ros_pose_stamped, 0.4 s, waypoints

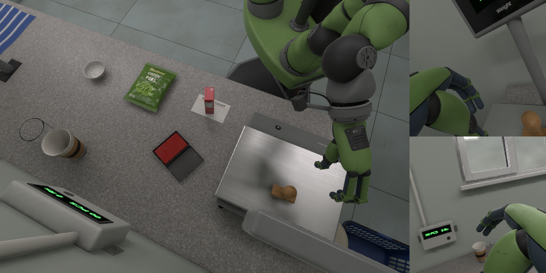R 590 11 364, 17 78 -60, 92 9 39, 118, tips 15 -28 141, 23 110 144, 6 110 144. L 371 652 222, 4 29 -96, -10 -95 -29, 59, tips 15 -4 146, 23 -77 144, 6 -77 144. Camera 630 635 714, -7 -33 -94, -94 35 -5
right_pose: {position: {x: 0.5896, y: 0.0112, z: 0.3644}, orientation: {x: -0.535, y: -0.716, z: -0.408, w: 0.185}}
right_gripper: {position: 0.1181}
right_thumb: {thumb_x: 0.0151, thumb_y: -0.0277, thumb_z: 0.1408}
right_index: {index_x: 0.0232, index_y: 0.1102, index_z: 0.1438}
right_middle: {middle_x: 0.0062, middle_y: 0.1104, middle_z: 0.1438}
left_pose: {position: {x: 0.3710, y: 0.6520, z: 0.2218}, orientation: {x: -0.988, y: 0.051, z: -0.012, w: 0.147}}
left_gripper: {position: 0.0587}
left_thumb: {thumb_x: 0.0145, thumb_y: -0.0036, thumb_z: 0.1460}
left_index: {index_x: 0.0233, index_y: -0.0773, index_z: 0.1439}
left_middle: {middle_x: 0.0064, middle_y: -0.0773, middle_z: 0.1440}

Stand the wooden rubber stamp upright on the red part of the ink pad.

right_pose: {position: {x: 0.5900, y: 0.0115, z: 0.3642}, orientation: {x: -0.535, y: -0.716, z: -0.408, w: 0.185}}
left_pose: {position: {x: 0.4395, y: 0.6335, z: 0.2225}, orientation: {x: -0.987, y: 0.052, z: -0.008, w: 0.150}}
left_gripper: {position: 0.0586}
left_thumb: {thumb_x: 0.0146, thumb_y: -0.0036, thumb_z: 0.1460}
left_index: {index_x: 0.0232, index_y: -0.0768, index_z: 0.1438}
left_middle: {middle_x: 0.0063, middle_y: -0.0767, middle_z: 0.1439}
